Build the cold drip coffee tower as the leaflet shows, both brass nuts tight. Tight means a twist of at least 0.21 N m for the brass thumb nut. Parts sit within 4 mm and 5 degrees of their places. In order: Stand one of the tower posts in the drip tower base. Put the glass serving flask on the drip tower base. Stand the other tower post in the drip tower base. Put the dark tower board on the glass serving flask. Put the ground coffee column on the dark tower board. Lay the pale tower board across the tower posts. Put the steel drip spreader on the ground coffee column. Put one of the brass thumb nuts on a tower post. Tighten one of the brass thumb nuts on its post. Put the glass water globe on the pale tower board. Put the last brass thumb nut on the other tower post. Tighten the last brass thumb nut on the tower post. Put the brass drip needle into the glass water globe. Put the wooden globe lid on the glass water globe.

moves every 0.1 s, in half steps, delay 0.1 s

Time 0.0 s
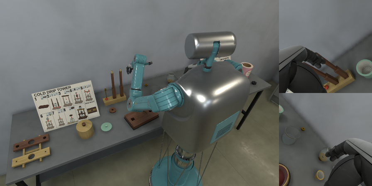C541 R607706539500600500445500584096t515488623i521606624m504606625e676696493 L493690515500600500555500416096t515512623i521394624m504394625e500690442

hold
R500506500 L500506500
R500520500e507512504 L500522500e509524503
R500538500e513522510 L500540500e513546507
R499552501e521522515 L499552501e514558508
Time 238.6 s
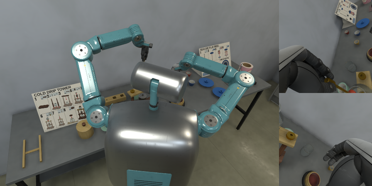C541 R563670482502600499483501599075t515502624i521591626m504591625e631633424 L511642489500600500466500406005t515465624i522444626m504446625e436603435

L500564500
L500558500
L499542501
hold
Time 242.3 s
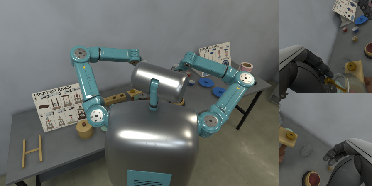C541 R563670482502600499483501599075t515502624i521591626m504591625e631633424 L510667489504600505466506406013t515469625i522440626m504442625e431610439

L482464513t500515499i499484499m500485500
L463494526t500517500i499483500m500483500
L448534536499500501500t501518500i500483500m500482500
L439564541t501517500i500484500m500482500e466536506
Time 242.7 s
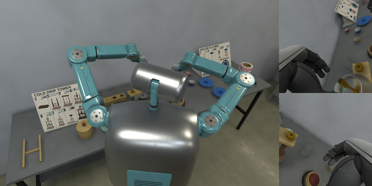C541 R563670482501600499483501599075t515502624i521591626m504591625e631633424 L504663494504600505465506406057t515490625i521417625m504419625e427612438

L438578543499500501500t500510500e466540506
L437580541
L437580541499500501500t500501500
L437578541
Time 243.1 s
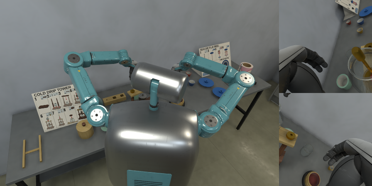C541 R563670482501600499483501599075t515502624i521591626m504591625e631633424 L491680503503600504465504406078t515500625i521407625m504407625e419621439

L439580539
L439582536499498501500e477542503
L441586529
L442588524e476556502
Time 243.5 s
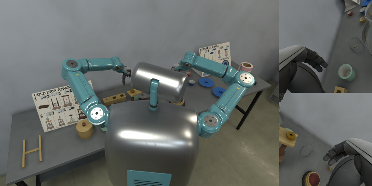C541 R563670482501600500483501599075t515502624i521591626m504591625e631633424 L478697510502600502466503406078t515500625i521407625m504407625e415631440

L444592514499500501500e475564500
L443594509e479554496
L448594502e483544494
L450596496e482556493
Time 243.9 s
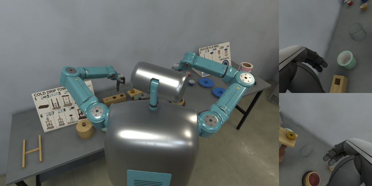C541 R563670482502600499483501599075t515502624i521591626m504591625e631633424 L466717512501600502466502406078t515500625i521407625m504407625e410642440

L455596489499500501500e480560489
L455598483
L456596482
L456596482
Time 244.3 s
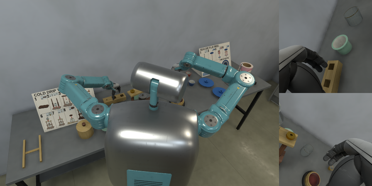C541 R563670482501600499483501599075t515502624i521591626m504591625e631633424 L457737509501600501466501406078t515500625i521407625m504407625e407654438

L460596483499500501500
L467592485
L479574490
L489554494
